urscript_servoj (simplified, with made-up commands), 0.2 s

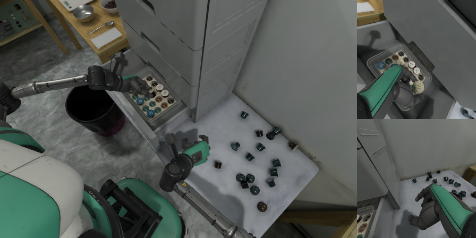R joints 81 55 -97 138 14 -83 150, 458 -86 161, 45 51 -73, 74 -68 -1, 26, tips 15 19 124, 15 75 126, 7 44 74, -10 40 66, -21 39 60. L joints 45 68 -45 123 58 -57 120, 512 167 173, 23 -79 -57, -64 -56 52, 13, tips 15 -27 124, 16 -66 125, 7 -45 63, -11 -42 56, -22 -42 51. Torso joints 234. Base. Camera 235 -205 850, 33 28 -90, 60 -80 -3
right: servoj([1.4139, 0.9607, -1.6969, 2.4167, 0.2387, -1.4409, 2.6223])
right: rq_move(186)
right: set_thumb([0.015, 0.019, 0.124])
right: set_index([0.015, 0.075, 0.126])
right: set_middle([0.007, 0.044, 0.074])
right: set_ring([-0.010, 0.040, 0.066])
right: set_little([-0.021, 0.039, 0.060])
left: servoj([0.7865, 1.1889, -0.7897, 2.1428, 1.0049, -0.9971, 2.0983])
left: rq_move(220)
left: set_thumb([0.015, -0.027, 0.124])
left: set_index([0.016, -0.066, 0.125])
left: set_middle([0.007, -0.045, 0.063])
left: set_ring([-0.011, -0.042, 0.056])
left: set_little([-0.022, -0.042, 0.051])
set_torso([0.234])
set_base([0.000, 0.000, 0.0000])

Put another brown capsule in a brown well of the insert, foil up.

right: servoj([1.3862, 0.9762, -1.7102, 2.3873, 0.2772, -1.5163, 2.6327])
right: rq_move(187)
right: set_thumb([0.015, 0.018, 0.124])
right: set_ring([-0.010, 0.040, 0.065])
right: set_little([-0.022, 0.039, 0.060])
left: servoj([0.8324, 1.0868, -0.8583, 2.1162, 0.8023, -1.1653, 2.1270])
left: rq_move(255)
left: set_thumb([0.016, -0.037, 0.122])
left: set_index([0.017, -0.057, 0.123])
left: set_ring([-0.010, -0.042, 0.056])
left: set_little([-0.022, -0.042, 0.052])
